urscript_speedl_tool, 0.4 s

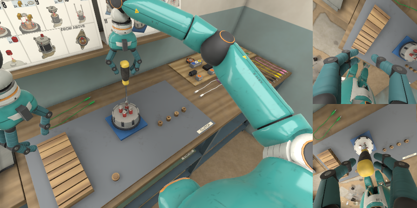R -84 379 521, 0 100 0, 96 0 29, 42, tips 0 -30 146, 12 29 147, -12 29 146. L -271 400 231, 0 100 0, 39 0 92, 30, tips 0 24 145, 12 -23 147, -12 -23 147. Base. Camera 692, 7 73 68, 100 -9 0

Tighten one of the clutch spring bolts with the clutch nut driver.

speedl(in_tool([-0.002, 0.001, 0.000, 0.00, -0.01, -2.22]), a=5) # right
rq_move(171) # right
set_thumb([0.000, 0.000, 0.000]) # right
set_index([0.000, 0.000, 0.000]) # right
set_middle([0.000, 0.000, 0.000]) # right
speedl(in_tool([0.000, 0.000, 0.000, 0.00, 0.00, 0.00]), a=5) # left
rq_move(195) # left
set_thumb([0.000, 0.000, 0.000]) # left
set_index([0.000, 0.000, 0.000]) # left
set_middle([0.000, 0.000, 0.000]) # left
set_base([0.000, 0.000, 0.000])
